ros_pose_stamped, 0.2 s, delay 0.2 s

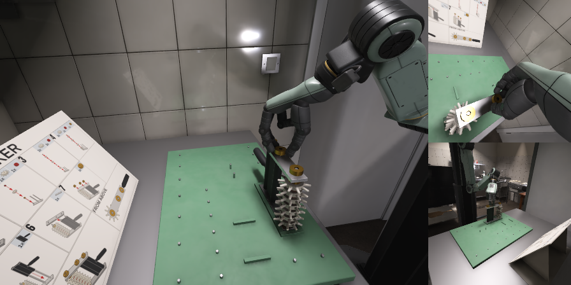R 482 69 192, 0 0 -100, 72 -69 0, 23, tips 20 35 149, 31 77 150, 9 76 150, -13 52 68. Base. Camera 631 481 422, 2 -89 -46, -100 0 -4
pose: {position: {x: 0.4820, y: 0.0694, z: 0.1921}, orientation: {x: -0.920, y: -0.391, z: 0.000, w: 0.001}}
gripper: {position: 0.0227}
thumb: {thumb_x: 0.0202, thumb_y: 0.0347, thumb_z: 0.1488}
index: {index_x: 0.0309, index_y: 0.0768, index_z: 0.1499}
middle: {middle_x: 0.0087, middle_y: 0.0764, middle_z: 0.1496}
ring: {ring_x: -0.0134, ring_y: 0.0515, ring_z: 0.0677}
base: {forward: 0.0000, left: 0.0000, turn_left: 0.000}

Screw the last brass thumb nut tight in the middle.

pose: {position: {x: 0.4822, y: 0.0698, z: 0.1927}, orientation: {x: -0.830, y: -0.558, z: 0.002, w: 0.001}}
gripper: {position: 0.0280}
thumb: {thumb_x: 0.0202, thumb_y: 0.0323, thumb_z: 0.1488}
index: {index_x: 0.0310, index_y: 0.0792, index_z: 0.1498}
middle: {middle_x: 0.0087, middle_y: 0.0796, middle_z: 0.1495}
ring: {ring_x: -0.0134, ring_y: 0.0485, ring_z: 0.0757}
base: {forward: 0.0001, left: 0.0000, turn_left: 0.000}
